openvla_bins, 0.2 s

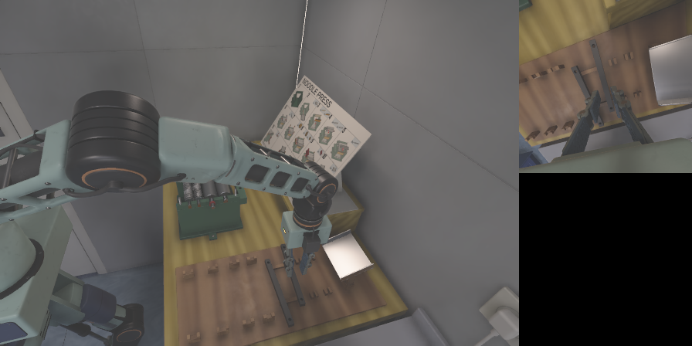R 95 241 706, -4 79 61, 98 -10 19, 26. Base. Camera 700, 4 -79 -62

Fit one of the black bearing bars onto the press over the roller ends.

128 135 134 128 128 128 48 128 128 128
